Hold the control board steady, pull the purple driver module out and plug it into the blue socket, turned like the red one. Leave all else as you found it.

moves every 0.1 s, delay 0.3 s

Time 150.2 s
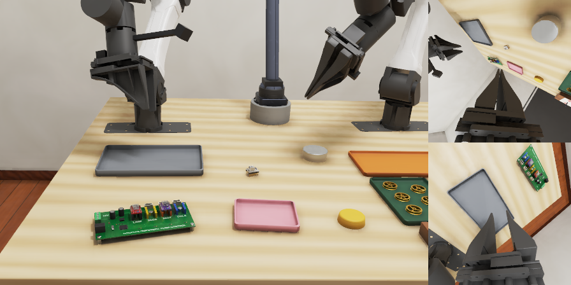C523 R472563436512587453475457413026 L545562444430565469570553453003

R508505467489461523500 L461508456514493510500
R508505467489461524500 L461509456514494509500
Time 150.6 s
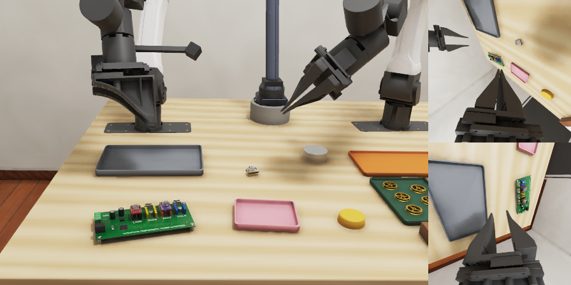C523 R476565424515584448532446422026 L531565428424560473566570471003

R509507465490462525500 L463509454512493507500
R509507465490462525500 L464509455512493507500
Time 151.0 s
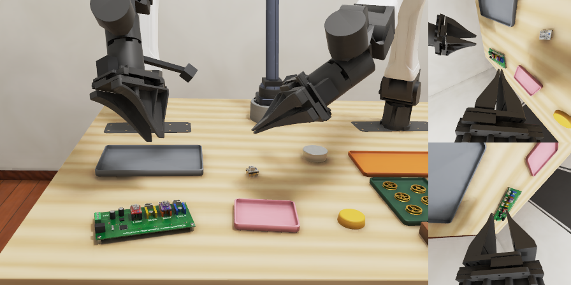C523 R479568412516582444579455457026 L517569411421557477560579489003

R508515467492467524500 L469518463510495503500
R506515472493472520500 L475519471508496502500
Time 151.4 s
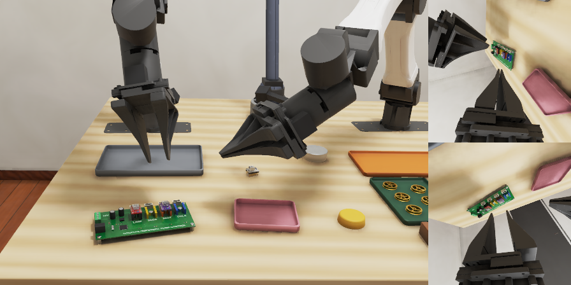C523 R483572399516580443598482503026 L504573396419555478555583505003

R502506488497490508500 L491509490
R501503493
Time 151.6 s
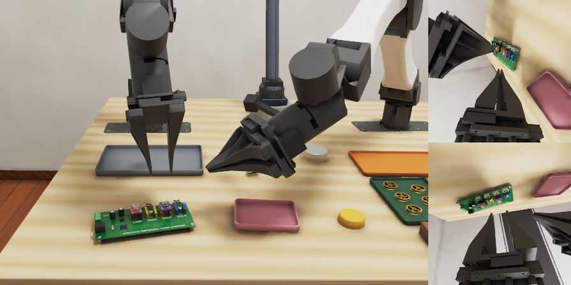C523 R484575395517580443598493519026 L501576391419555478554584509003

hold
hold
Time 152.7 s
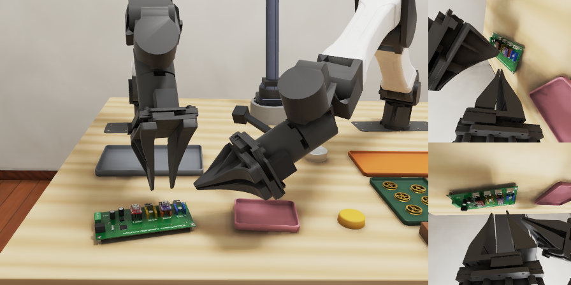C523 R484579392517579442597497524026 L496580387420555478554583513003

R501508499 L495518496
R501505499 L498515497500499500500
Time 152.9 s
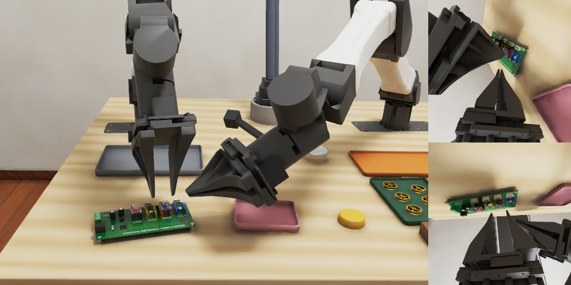C523 R484582392517578440598495521026 L493584386421557478555582516003

R501503499 L501517499500498498500
L505524502502498495500
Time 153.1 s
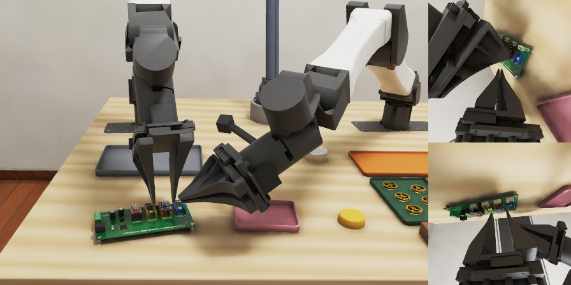C523 R485584392517577439598494520026 L492587385422558477556581518003

L510531503504497491500
L515535504505497488500
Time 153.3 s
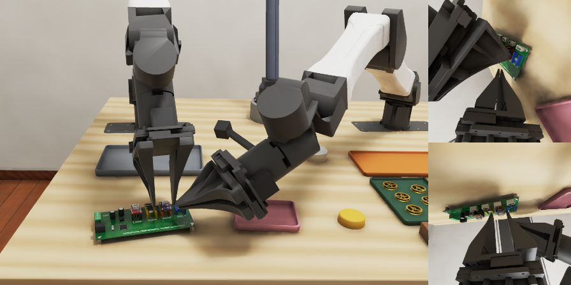C523 R485585391517577439598494520026 L492588384422557476555582517003

L520544507506496484500
L525553510507495480500
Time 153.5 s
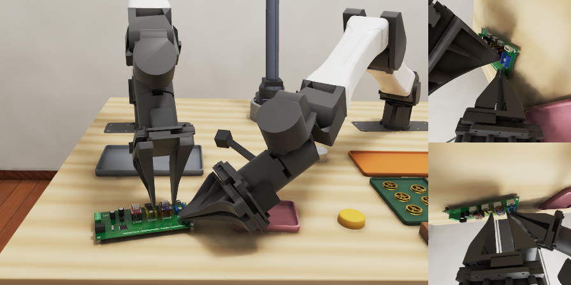C523 R485585391517577439598494520026 L492591384423559476556581518002

L531561511509494477500
L535565512509494474500
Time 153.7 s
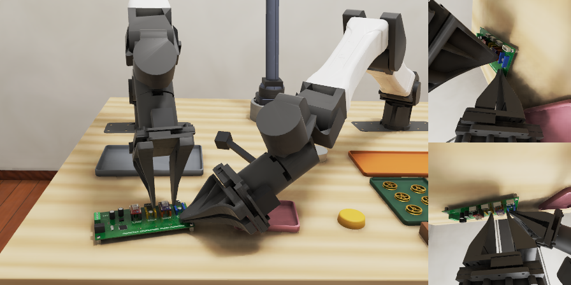C523 R485585391517577439598494520026 L492592384423559476557581518002

L536565512509494474500
hold
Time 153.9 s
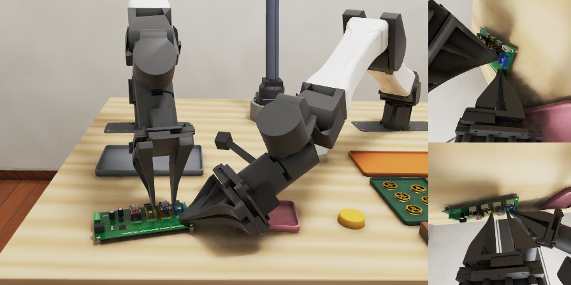C523 R485585391517577439598494520026 L493593384424560476557580519002

L535564513509494474500
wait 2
R502501501501500499481 L537566513509494473500
L539569514510494471500
L541570516510494470500
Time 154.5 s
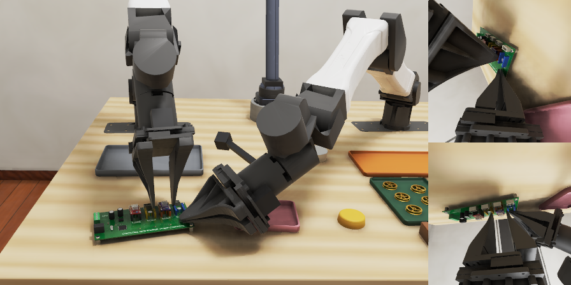C523 R485585391517577439598494520026 L493593384424560476557580519001

R501501500500500500500 L543572516510493469500
R501498498499500500500 L543572517
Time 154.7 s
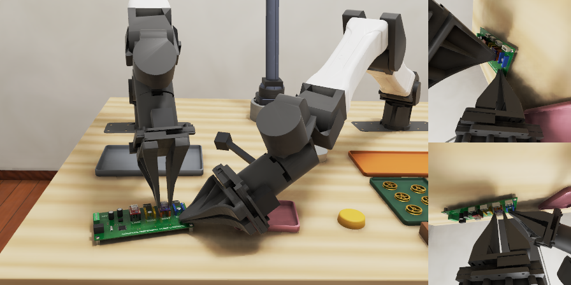C523 R485585391518577439598493520014 L493594384424561476557580519001

R500494495498500500500
R500491494497500500500
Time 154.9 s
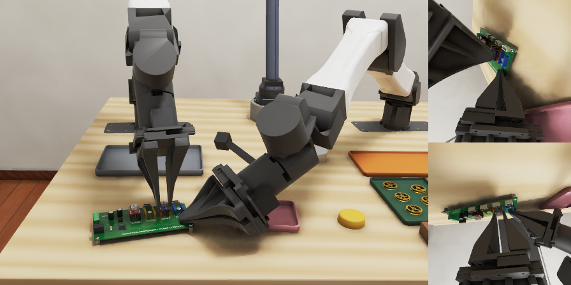C523 R485585391518577439598494521014 L493594384424560476557580519001

R501489493 L544572516511494468500
R500487495
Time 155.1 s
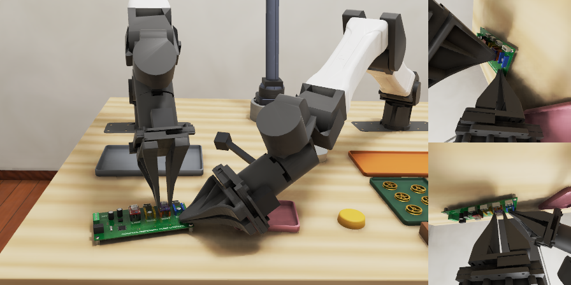C523 R485584391518577439598494520014 L493594384424560476557580519001

R500486497498500500500
R500487499499500500500
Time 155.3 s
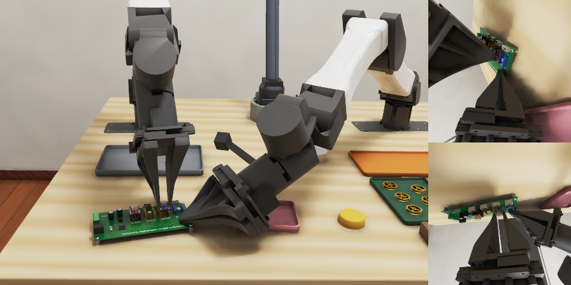C523 R485584391518577439598494520014 L493594384424561476557580520001

R500492501 L544572517
R500497503501500500500
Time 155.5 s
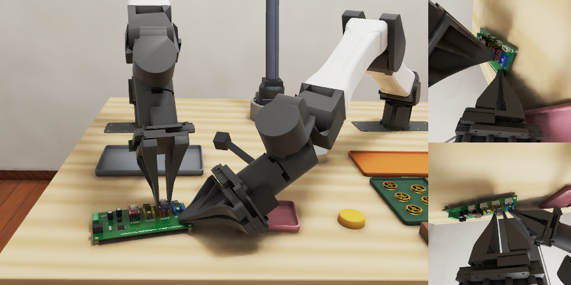C523 R485582391517577439598494520014 L493594384424561476557579520001

hold
hold
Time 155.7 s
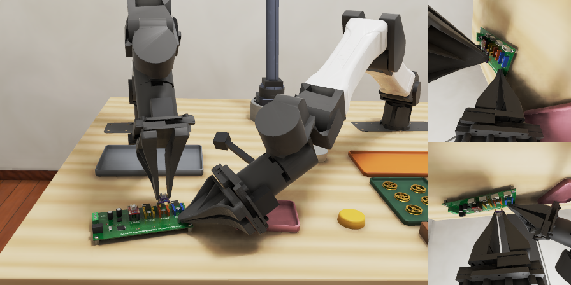C523 R485580391517577438598494520014 L493594384424561476557579520001

hold
hold
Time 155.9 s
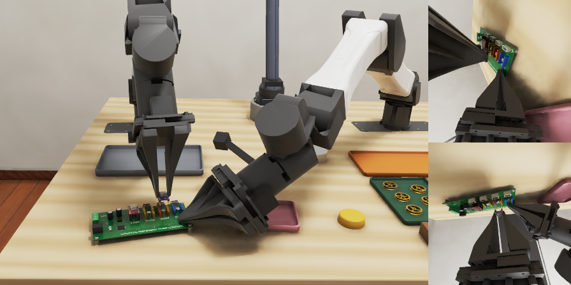C523 R485580391517577439598494520014 L493594384424561476557580520001

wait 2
R505499501
R509500502
R512502502
R512504502
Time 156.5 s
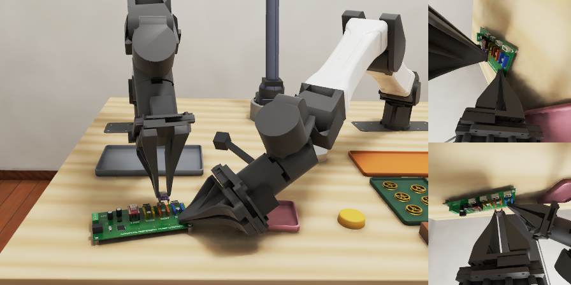C523 R485580391517577439598494520014 L493594384424561476557580520001

R509506502
R506507501
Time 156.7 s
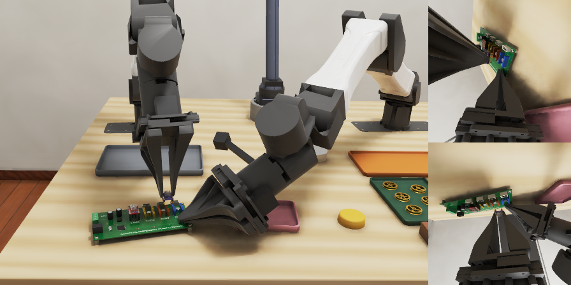C523 R488580392518577439598494521014 L493594384424561476557580520001

R504506500
R502504499
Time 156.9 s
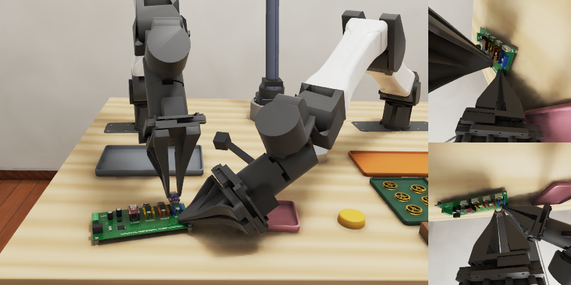C523 R490581392518577439598494521014 L493594384424561476557580520001

hold
hold
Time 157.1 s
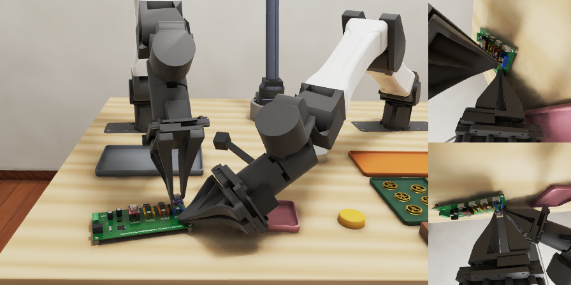C523 R490582393518577439598494521014 L493594384424561476557580520001

hold
hold
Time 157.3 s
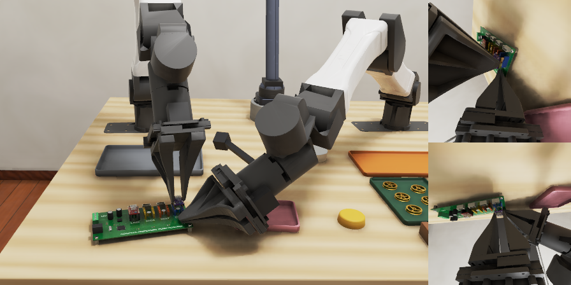C523 R490583393518577439598494521014 L493594384424561475557580520001

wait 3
R500503501501500500500
R499506505503500501500
R495516517508500502500
R491526532515500504500
R488536547522500506500
R484543559528500508500
R483543563529500509500
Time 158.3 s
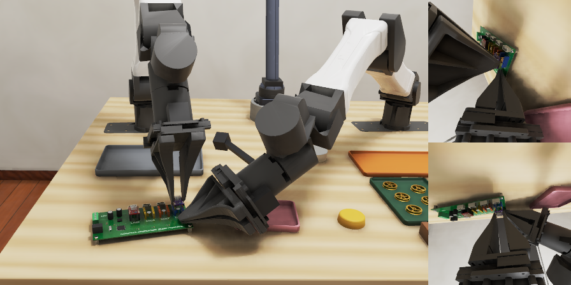C523 R490583393517578439598494521014 L493594384424561475557580520001

R483538561528500508500
R485532553525500507500
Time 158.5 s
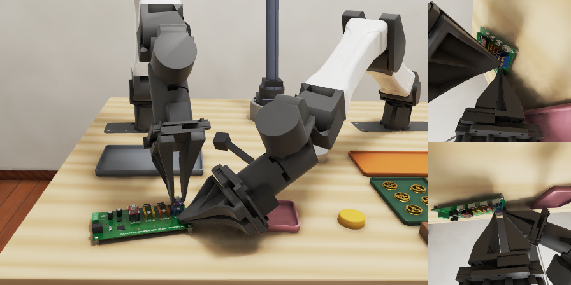C523 R490585394517578440598494520014 L493594384424561475557580520001

R489525544521499506500
R491521534518499505500
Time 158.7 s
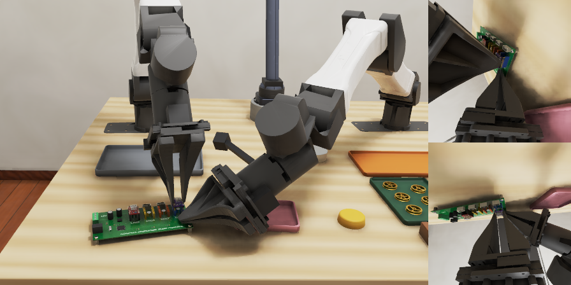C523 R490587394516579441598495520014 L493594384424561475557580520001

R493518526514500504500
R496513519510499503500
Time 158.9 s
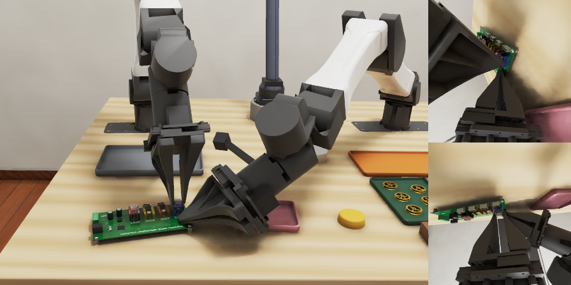C523 R490586394517578440598495520014 L493594384424561475557580520001

R498506510506499502500
R500502504502499501500
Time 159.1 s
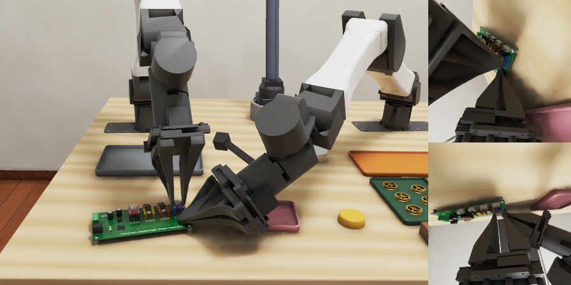C523 R490585393517578439598494520014 L493594384424561475557580520001

R501497497499499500500
R501497496498499499500
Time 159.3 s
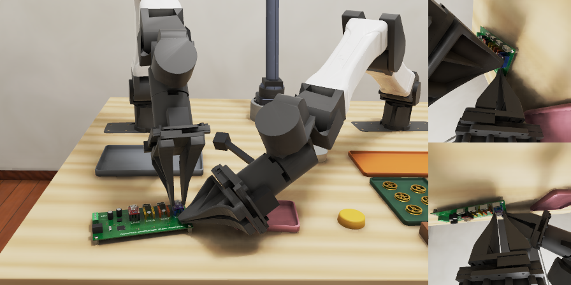C523 R490585393517577439598494520014 L493594384424561475557580520001

hold
hold
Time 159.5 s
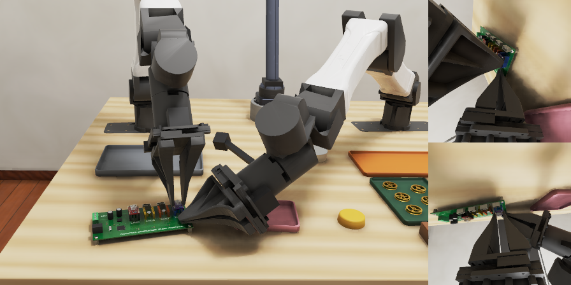C523 R490584392517577439598494520014 L493594384424561475557580520001

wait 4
R502498496498499500510 L543570518510494470500
R502498496498499500508 L541568517510495471500
L539565516510495472500
L534560515509496474500
R501500498 L530553512508496477500
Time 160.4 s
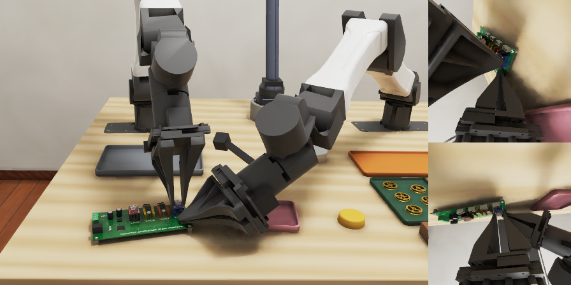C523 R490584392517577438598494520024 L493594384424560475557580519001

R501499498 L525546511507497481500
R501494498 L518535509506498485500
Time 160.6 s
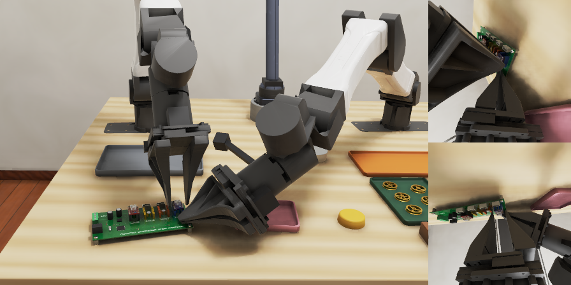C523 R491584392517576438598494520024 L492593384424559475556580519002

R500488498 L511523507504499490500
R500478502 L505508505502500495500
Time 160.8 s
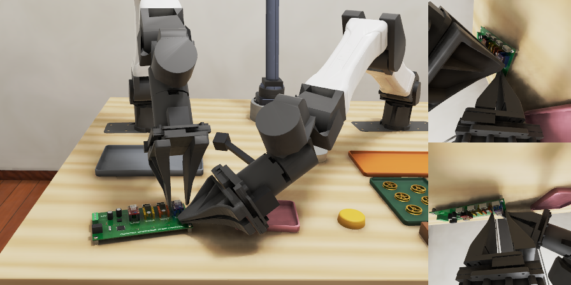C523 R491584392517576438598494520022 L492592384423559475556581518002

R499470508 L500496505501502499500
R496463516 L499488505501502499500
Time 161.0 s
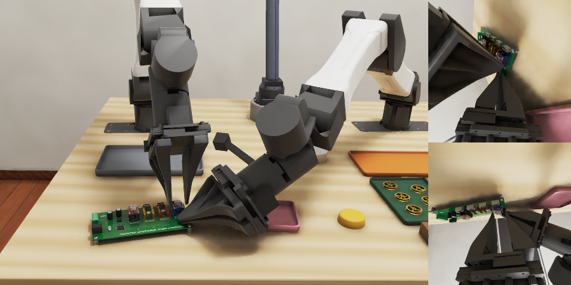C523 R491582391517576437598494520022 L492591383423558475555581518002

R494461522500499500516 L501481504501501499500
R494465522 L507471504
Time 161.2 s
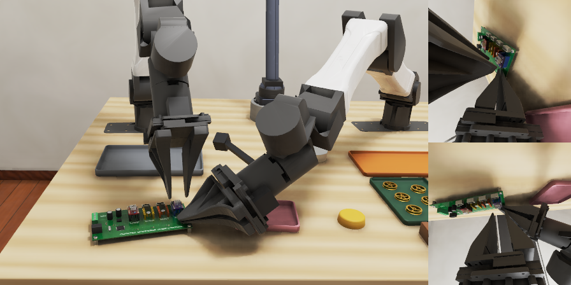C523 R490577392518576437598494520022 L491590384422557475554582518003

R495474518 L513465505499501500527
R497485511 L518463508
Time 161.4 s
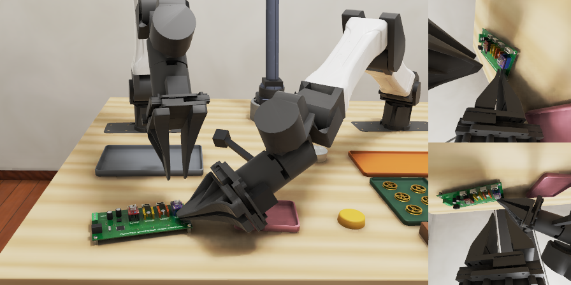C523 R489570396518576437598494520033 L491587384422558476555582518003

L522467508
L520474508
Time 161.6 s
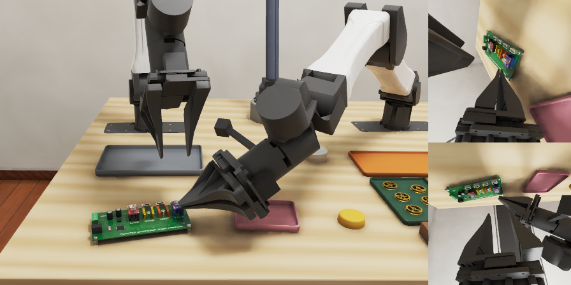C523 R488565399518576437598494521038 L493580385421557476554582517007

L516480507502500499500
L510488505
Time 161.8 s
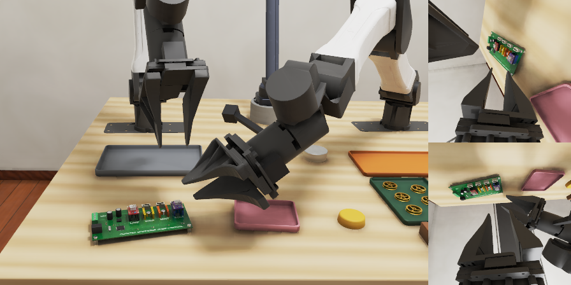C523 R488563401518576437598494521038 L497574386421557475554582516030

hold
hold
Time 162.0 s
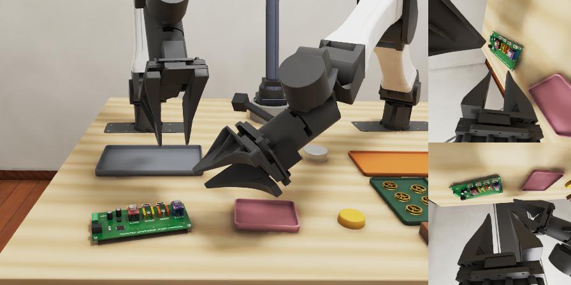C523 R488563401518576437598494521038 L500570387422557476555582517030

hold
L500494500
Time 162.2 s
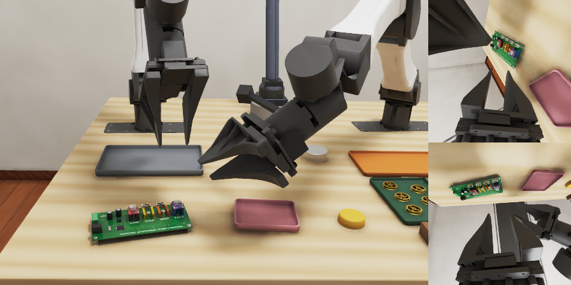C523 R488563401518576437598494521038 L501570388422558476555581518030

hold
hold
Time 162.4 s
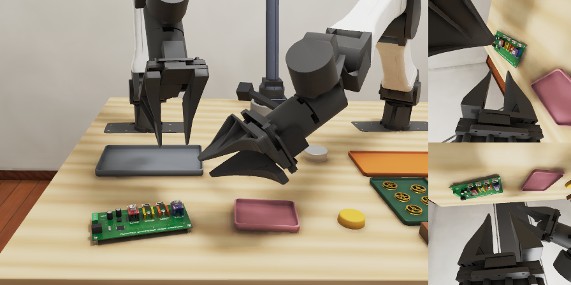C523 R488563401518576437598494521038 L501570388422558476555581518030

hold
hold
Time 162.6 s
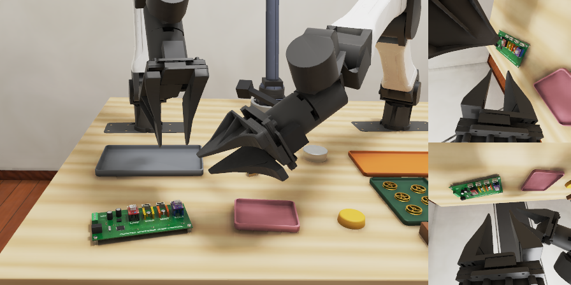C523 R488563401518576437598494521038 L501569387422558476555582518030

hold
hold
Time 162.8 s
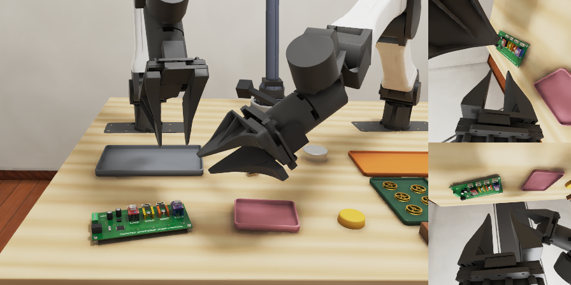C523 R488563401518576437598494521038 L501569387422558476555582518030

hold
hold
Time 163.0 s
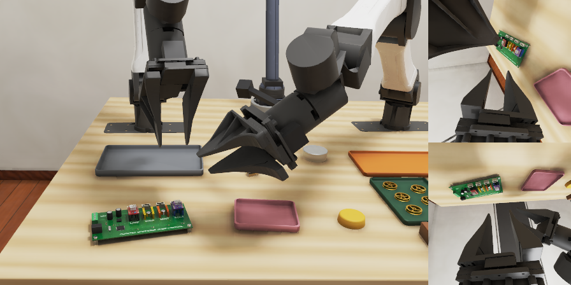C523 R488563401518576437598494521038 L501569387422558476555582518030

hold
hold
